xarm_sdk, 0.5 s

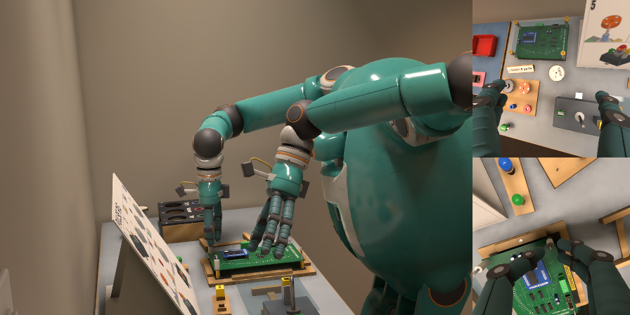R 413 -103 72, 2 -8 -100, -27 -96 7, 17, tips 0 -18 145, 12 17 147, -12 16 147. L 382 422 202, 43 23 -87, 6 -97 -23, 126, tips 0 75 145, 12 -74 147, -12 -74 147. Base. Camera 605 1688 600, -14 -97 -18, -99 16 -7
right.set_servo_cartesian([413.0, -102.9, 72.3, 175.9, -2.6, -15.3])
right.set_gripper_position(114)
right.move_thumb(0.0, -17.6, 145.1)
right.move_index(11.5, 16.6, 146.5)
right.move_middle(-11.5, 16.3, 146.6)
left.set_servo_cartesian([382.0, 421.7, 201.5, -165.3, -25.4, -3.0])
left.set_gripper_position(850)
left.move_thumb(0.0, 75.1, 145.4)
left.move_index(11.5, -74.1, 146.5)
left.move_middle(-11.5, -74.1, 146.5)
base.move(0.0, 0.0, 0.0)

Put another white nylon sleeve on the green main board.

right.set_servo_cartesian([501.0, -148.8, 94.3, 176.3, -2.3, -44.9])
right.set_gripper_position(117)
right.move_thumb(0.0, -17.3, 145.1)
right.move_index(11.5, 16.7, 146.5)
right.move_middle(-11.5, 16.7, 146.7)
left.set_servo_cartesian([381.9, 421.8, 201.5, -165.3, -25.4, -3.0])
base.move(0.1, 0.0, 0.0)
